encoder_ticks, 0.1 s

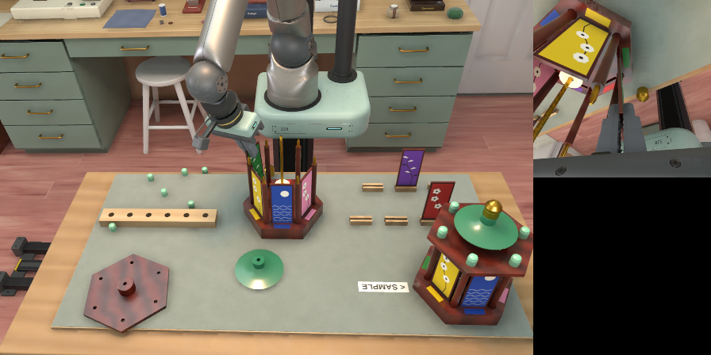R joints 20 17 -2 118 12 65 -1, 389 -91 168, -23 29 -93, -49 -86 -15, 3. Torso joints 519. Camera 1188 8 820, -74 -6 -67, -5 100 -4
2275,2241,2030,3388,2188,2786,2041,3,519

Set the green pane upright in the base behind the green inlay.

2271,2245,2032,3386,2189,2782,2046,0,519
